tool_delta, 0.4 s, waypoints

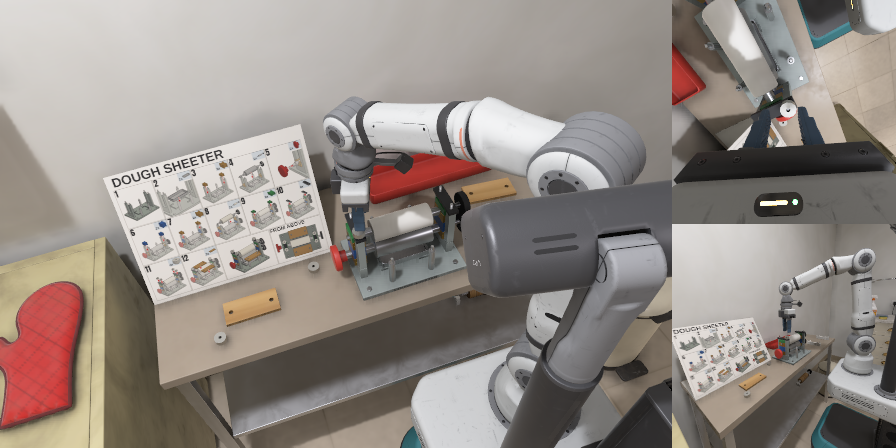R -30 737 657, 0 100 0, -8 0 -100, 36. Base. Camera 1697, -8 75 65, 99 10 0

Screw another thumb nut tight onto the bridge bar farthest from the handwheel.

R526466481500500467506
